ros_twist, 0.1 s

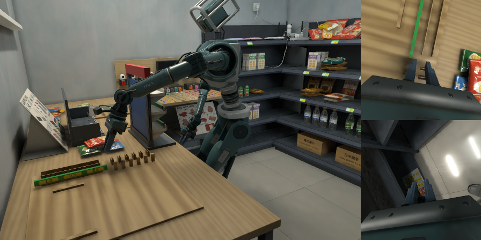R 260 -304 557, 52 -15 -84, -85 -15 -50, 17. L 541 580 893, 37 20 -91, 45 -89 -1, 22. Base. Camera 231 1521 1274, 2 -96 -28, -100 -1 -4

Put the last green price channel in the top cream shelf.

right_twist: {linear: {x: 0.000, y: 0.000, z: 0.000}, angular: {x: 0.00, y: 0.00, z: 0.00}}
right_gripper: {position: 0.017}
left_twist: {linear: {x: 0.000, y: 0.000, z: 0.000}, angular: {x: 0.00, y: 0.00, z: 0.00}}
left_gripper: {position: 0.022}
cmd_vel: {linear: {x: 0.025, y: 0.112}, angular: {z: 0.02}}
